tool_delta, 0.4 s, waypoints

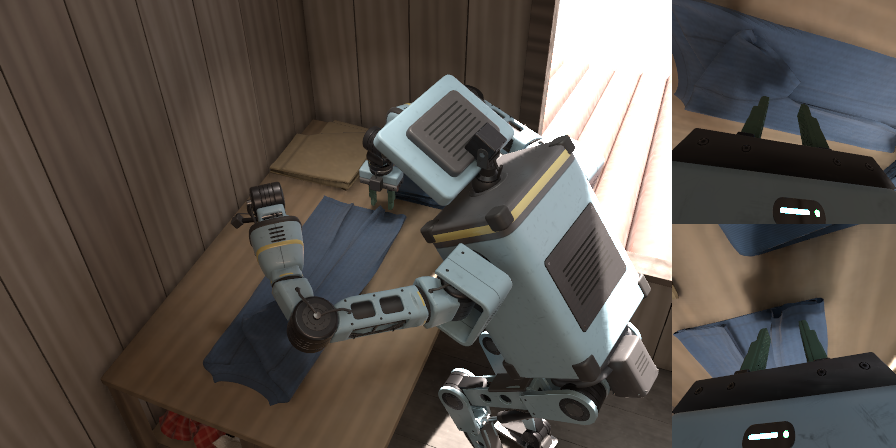R 26 1341 1561, -1 100 1, 90 1 -44, 41. L -235 1247 1243, 0 100 -1, 43 1 90, 41. Base. Camera 1402, -5 67 74, 100 8 0

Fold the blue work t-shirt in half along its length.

R498503500500500482495 L505538509500500500495 B500500500
